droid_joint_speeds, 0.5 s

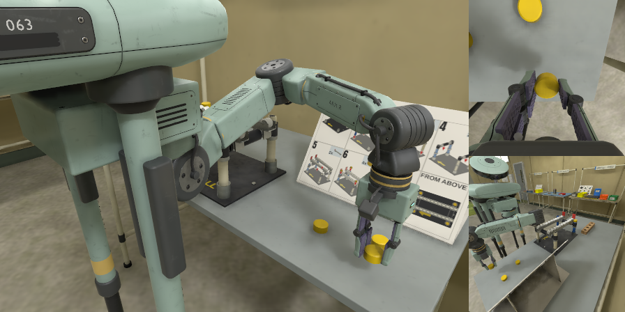R joints -8 106 83 124 -107 -87 -114, 442 -327 71, 0 0 -100, -4 -100 0, 33. Torso joints 603. Base. Camera -71 -458 485, 65 63 -42, 69 -72 -2

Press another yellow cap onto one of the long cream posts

[-0.42, 0.10, -0.58, 0.09, -0.43, -0.33, 0.14, 0.99, 0.000, 0.000, 0.000, 0.000]
